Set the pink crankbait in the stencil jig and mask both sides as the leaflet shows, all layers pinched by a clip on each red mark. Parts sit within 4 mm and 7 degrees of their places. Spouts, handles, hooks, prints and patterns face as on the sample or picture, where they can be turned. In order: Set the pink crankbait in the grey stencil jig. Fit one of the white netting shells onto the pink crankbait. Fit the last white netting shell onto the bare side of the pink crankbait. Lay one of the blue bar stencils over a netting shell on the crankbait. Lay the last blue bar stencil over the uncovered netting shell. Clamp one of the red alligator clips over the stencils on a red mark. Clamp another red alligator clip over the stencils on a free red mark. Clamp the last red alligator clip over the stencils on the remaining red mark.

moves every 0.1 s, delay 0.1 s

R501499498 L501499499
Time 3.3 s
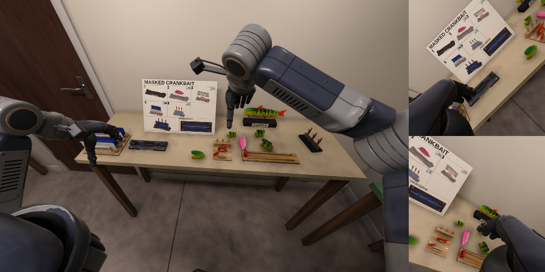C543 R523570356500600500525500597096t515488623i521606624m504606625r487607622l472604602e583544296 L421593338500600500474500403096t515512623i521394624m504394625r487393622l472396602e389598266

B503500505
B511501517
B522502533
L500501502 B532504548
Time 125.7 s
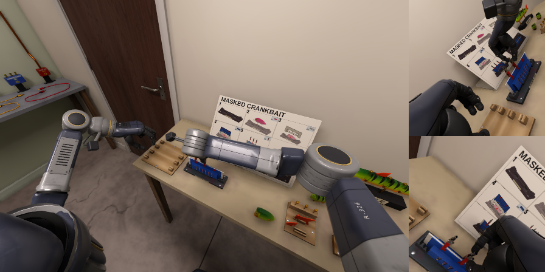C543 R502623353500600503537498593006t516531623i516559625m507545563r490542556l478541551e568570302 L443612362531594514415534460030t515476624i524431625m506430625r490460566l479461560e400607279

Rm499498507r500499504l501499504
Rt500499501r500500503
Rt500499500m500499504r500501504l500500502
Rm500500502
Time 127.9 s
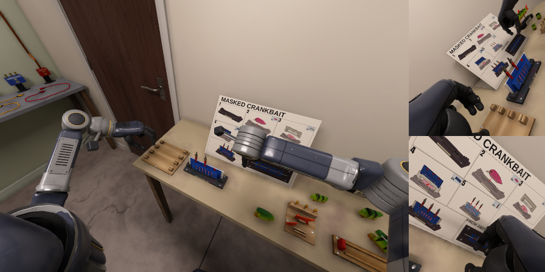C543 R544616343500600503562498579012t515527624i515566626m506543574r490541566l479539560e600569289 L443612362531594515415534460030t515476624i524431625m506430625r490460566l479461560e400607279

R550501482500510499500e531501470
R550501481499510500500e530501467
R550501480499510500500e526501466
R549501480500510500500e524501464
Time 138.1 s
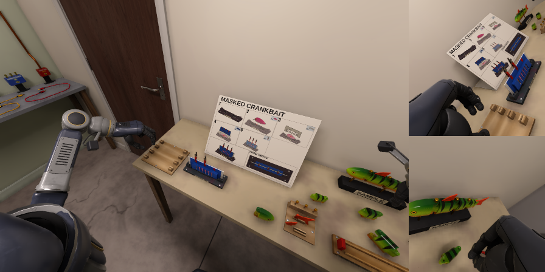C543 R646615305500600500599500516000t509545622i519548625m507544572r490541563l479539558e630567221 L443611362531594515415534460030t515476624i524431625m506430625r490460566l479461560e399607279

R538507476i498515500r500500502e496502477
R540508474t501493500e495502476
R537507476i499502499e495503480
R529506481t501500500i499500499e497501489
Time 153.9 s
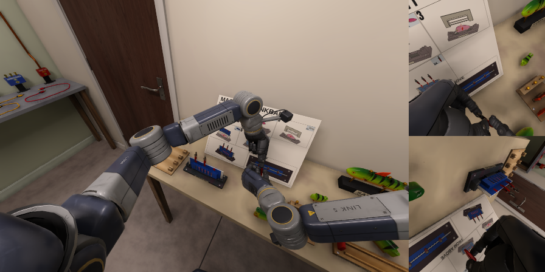C543 R551617333556526579418534546000t515534625i517554626m507543574r490540566l479539560e610552279 L553612339502582442442454433001t520463624i515439626m507455563r490457556l478459551e463578328

Rt501513495i501491495l501500497 Lt499489497
Rm500500497r500500497l501500497
Rt501514496i502489496m500500497r500500497
Rt501512497i502488496m500500497r500500497l501500497
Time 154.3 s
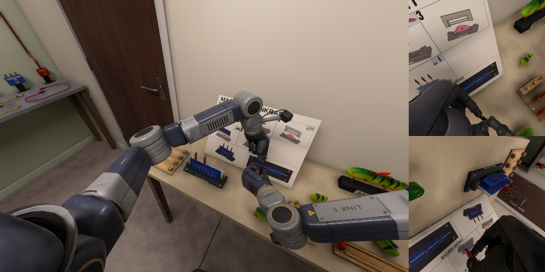C543 R551617333556526579418534546000t516536624i516554625m507544571r490540563l479539556e610552279 L553612339502582442442454433002t517464625i515440626m507455563r490457556l478459551e463578328

Ri502487496m500500497r500500497
hold
Rm500500497r500501497l500500498
hold
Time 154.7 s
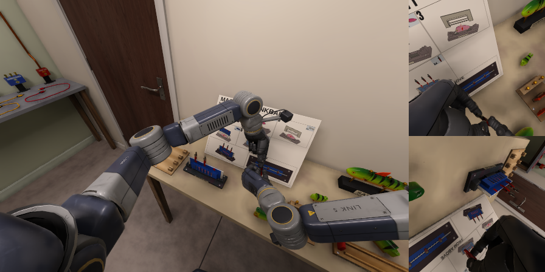C543 R551617333556526579418534546000t515536624i516553626m507544567r490539559l479539554e610552279 L553612339502582442442454433002t517464625i516440626m507455563r490457556l478459551e463578328

Rm500500497l500501498
Lt501489496i502511496
Rm500501498r499501499l500501499
hold
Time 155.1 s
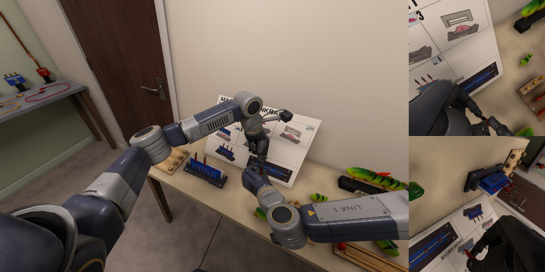C543 R551617333556526579418534546000t515536624i516553626m507544564r490540557l479540552e610552279 L553612339502582442442454433002t517464624i516440625m507455563r490457556l478459551e463578328

Lt500491497i501508497
Rt501511497i502490496r500502499l500501499 Lt500497499i500503499
Rt501510497 Lt500501500i500499500
Rt501509497i502491497 Lt501502500i500498500
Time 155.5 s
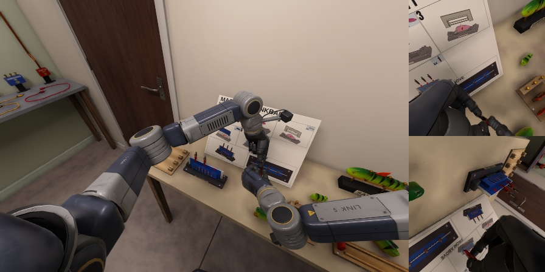C543 R551617333556526579418534546000t515536624i517553626m507545563r490542556l478541551e610552279 L553612339502582442442454433003t516465624i515439625m507455563r490457556l478459551e463578328

Ri501491497 Lt501503500i500497500
Lt501504500i500496500
Rt501507498l500500501 Lt499506500i499496500m500501505r500502504l500501504
Li500498500m500501506l500501503
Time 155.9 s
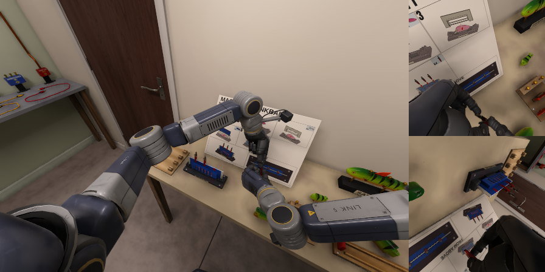C543 R551617333556526579418534546000t515537624i516554626m507545563r490543556l478541551e610552279 L553612339502582442442454433009t517469624i516435625m507455563r490457556l478459551e463578328

Lm500501504r500502507l501502506
Lt499501500i500501500m500502504r500500504l500500503
Ri501491497m500500501r500500501 Lm500502504r500500503l500500503
Lr500500502
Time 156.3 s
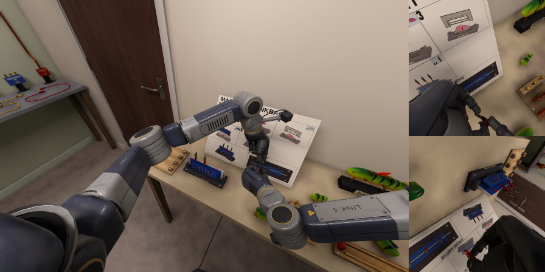C543 R551617333556526579418534546000t515536624i516554626m507545563r490543556l478541551e610552279 L553612339502582442442454433012t516472624i515433625m507458569r490459563l478460557e463578328

Lm500500502r500500502l501500502
Lm500499502r500500502
hold
Lr500501501l500501501
Lm499499501
L500499499500499503500
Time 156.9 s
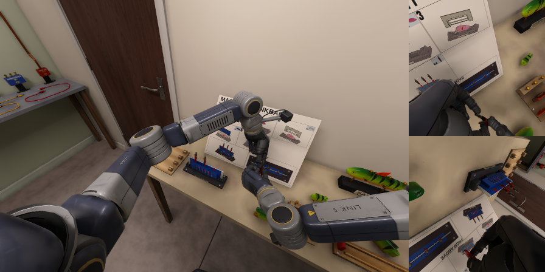C543 R551617333556526579418534546000t515536624i516554626m507545564r490543557l478541552e610552279 L553612339502582442442454433012t515473624i515434625m507457573r490459566l478461559e463578328

L501498499500498507500m500499501
L502498499500498508500
L502499499500498508500
L501499499500499505500
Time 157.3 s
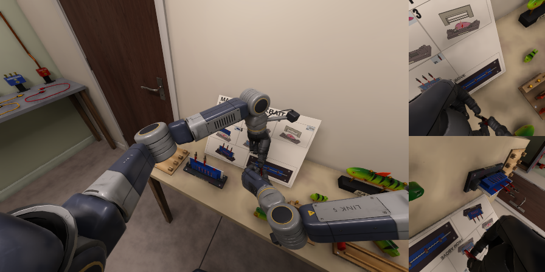C543 R551617333556526579418534546000t515536624i516554626m507545564r490543557l478541552e610552279 L553612339496581442448448432013t515473624i515434625m506456574r490460566l478461560e467575328

hold
hold
hold
L499499500499502498500
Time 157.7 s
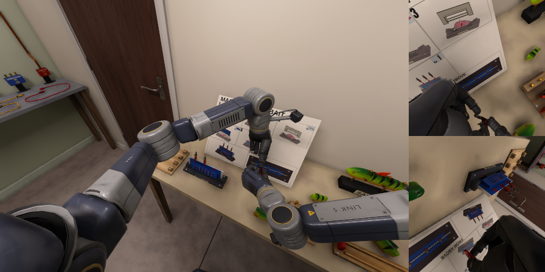C543 R551617333556526579418534546000t515536624i516554626m507545564r490543557l478541552e610552279 L553612339494581442450447432013t515473624i515434625m506456574r490460566l478461560e470573327

L499499500497504496500
L498500501496505495500
L499501500496505495500
L499500500497504496500
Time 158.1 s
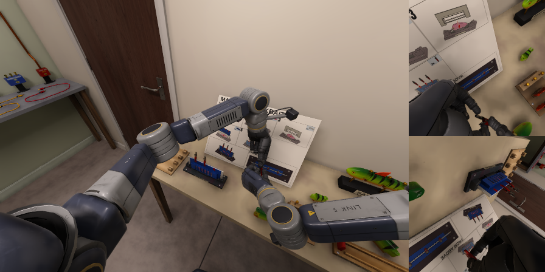C543 R551617333556526579418534546000t515536624i516554626m507545564r490543557l478541552e610552279 L553612339495579438443447437013t515473624i515434625m506456574r490460566l478461560e469575327

L499499499
L499499499500500500500
Lt500496500i500504500
Lt500495500i500505500
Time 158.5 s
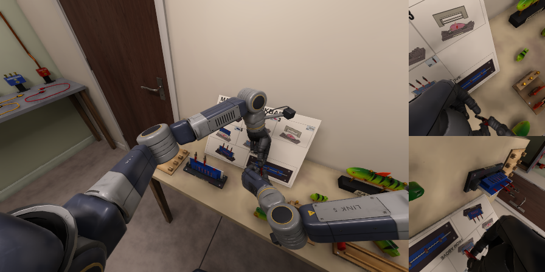C543 R551617333556526579418534546000t515536624i516554626m507545564r490543557l478541552e610552279 L553612339495578437441447439012t515472624i515434625m506456574r490460566l478461560e469576327

Lt500495500i500505500
Lt500496500i501505500
Lt500496500i501505500
Rt502507498 Lt500499500i500502500
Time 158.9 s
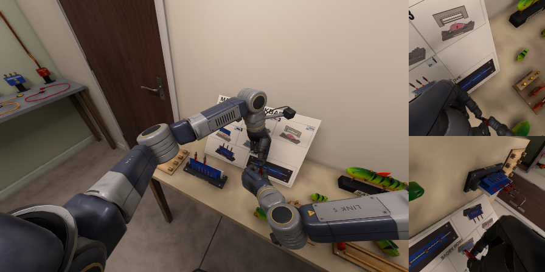C543 R551617333556526579418534546000t515536624i516554626m507545564r490543557l478541552e610552279 L553612339495578437441447439005t515467625i516439626m506456574r490460566l478461560e469576327

Lt500495498i500505498m500500499l501500499
Lt500491497i501509497m500500497r500500497l501500497
Lt501488496i502511496
Lm500500497r500500497l501500497
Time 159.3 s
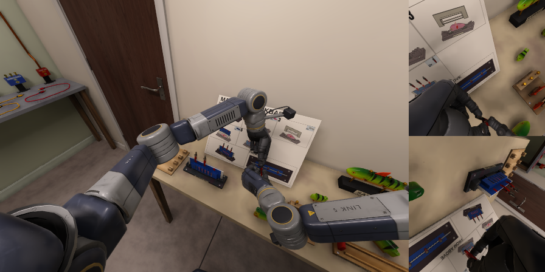C543 R551617333556526579418534546000t515536624i516554626m507545564r490543557l478541552e610552279 L553612339495578437441447439003t515466624i516440626m507456572r490460564l479461558e469576327

Li502512496m500500497r500500497l501499497
Lm500500497
Lm500500497r500500497l500500498
Lm500500497r500500497l500500498
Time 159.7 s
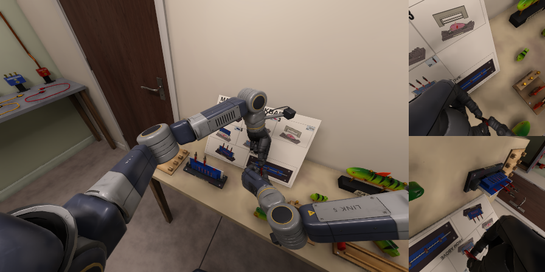C543 R551617333556526579418534546000t515536624i516554626m507545564r490543557l478541552e610552279 L553612339495578437441447439003t515466624i516441625m507456569r490460561l479460554e469576327

hold
Lm500500497r500499498l500499498
hold
hold
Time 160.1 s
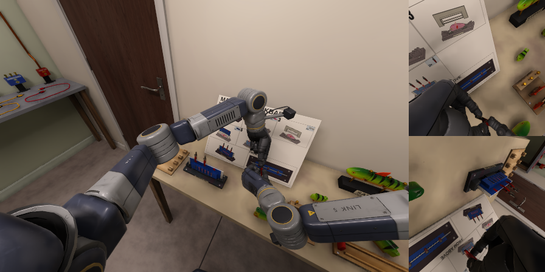C543 R551617333556526579418534546000t515536624i516554626m507545564r490543557l478541552e610552279 L553612339495578437441447439003t515466624i516441625m507456565r490459558l479460552e469576327

Rt501504499i500496499 Lt502484495i503517494m500499498r499499499l500499499
Rt501500500i500499500 Lt502480493i503520492
Rt500498500i500501500 Lr500499499
Rt500497500i500502500 Lr500498499
